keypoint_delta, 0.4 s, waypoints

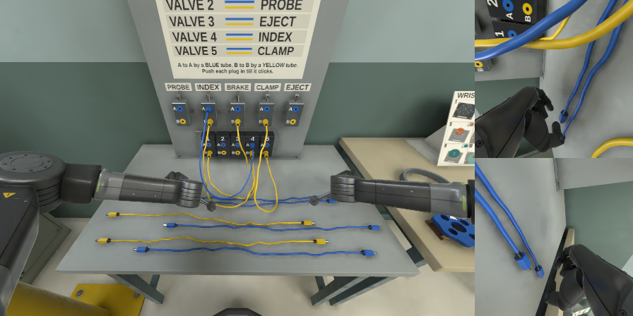R 433 524 399, 72 69 -4, 6 0 100, 13, tips 17 27 106, 17 67 108, 6 44 74, -10 40 66, -21 39 60. L -260 537 408, -72 69 4, -6 0 -100, 13, tips 18 -27 106, 17 -67 108, 6 -43 74, -10 -40 66, -21 -39 59. Base. Head 0 38. Camera 562, 0 66 75, 100 0 0

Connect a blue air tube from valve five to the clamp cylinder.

R500507501498501493500501502t499500500i500500500m500500500r500500500l501500499 L501515502499499511500499502t500500500i500499500r500500500l500500500
